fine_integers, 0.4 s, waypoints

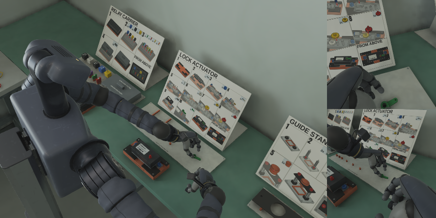R 408 -210 122, -29 51 -81, 87 50 0, 15, tips 17 26 106, 17 68 108, 6 43 74, -10 40 66, -22 39 59. L 554 -61 40, 12 -45 -89, -97 -25 0, 17, tips 15 -25 124, 15 -70 125, 6 -44 74, -10 -40 66, -21 -39 59. Camera -113 -804 1388, 38 56 -73, 82 -57 -1
40833,-21021,12229,-12861,-22200,-4253,1479,1721,2586,10608,1711,6791,10772,583,4339,7413,-976,3995,6595,-2171,3889,5934,55394,-6121,3958,22147,-17077,5423,1713,1475,-2473,12412,1503,-6986,12536,597,-4386,7429,-964,-4001,6562,-2104,-3911,5932

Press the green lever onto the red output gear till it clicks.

40821,-21028,12228,-12861,-22201,-4253,1464,1766,2543,10597,1734,6757,10728,625,4352,7365,-980,3977,6593,-2131,3891,5892,54943,-5873,2046,22391,-16819,5458,1746,1468,-2484,12412,1471,-7008,12531,588,-4382,7434,-965,-4000,6566,-2082,-3914,5943
